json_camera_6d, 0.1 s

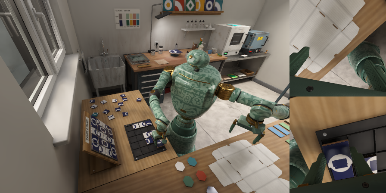R 105 328 921, -2 81 59, -94 19 -28, 49. L 567 229 754, -2 81 59, -77 -39 51, 110. Base. Camera 847, 2 -81 -59
{"right": {"position": [0.105, 0.328, 0.921], "rotation": [0.340, 0.562, -0.754, -0.940, 0.187, -0.285], "gripper": 0.049}, "left": {"position": [0.567, 0.229, 0.754], "rotation": [-0.642, 0.445, -0.625, -0.767, -0.388, 0.511], "gripper": 0.110}, "base": [0.000, 0.000, 0.000]}

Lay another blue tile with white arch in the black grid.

{"right": {"position": [0.106, 0.336, 0.928], "rotation": [0.340, 0.562, -0.754, -0.940, 0.187, -0.284], "gripper": 0.039}, "left": {"position": [0.567, 0.228, 0.754], "rotation": [-0.642, 0.445, -0.625, -0.767, -0.388, 0.511], "gripper": 0.110}, "base": [0.000, 0.000, 0.000]}
